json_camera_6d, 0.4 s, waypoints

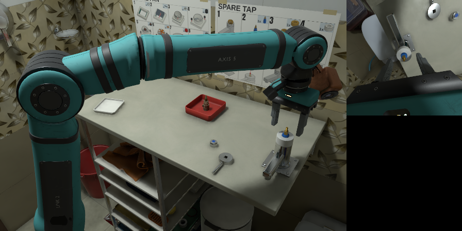R 311 28 783, 7 82 56, -69 -37 63, 62. Camera 629, -7 -82 -56
{"arm": {"position": [0.311, 0.028, 0.783], "rotation": [-0.725, 0.432, -0.537, -0.685, -0.368, 0.628], "gripper": 0.062}}

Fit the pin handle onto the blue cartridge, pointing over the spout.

{"arm": {"position": [0.244, 0.018, 0.790], "rotation": [-0.685, 0.451, -0.572, -0.725, -0.344, 0.597], "gripper": 0.062}}
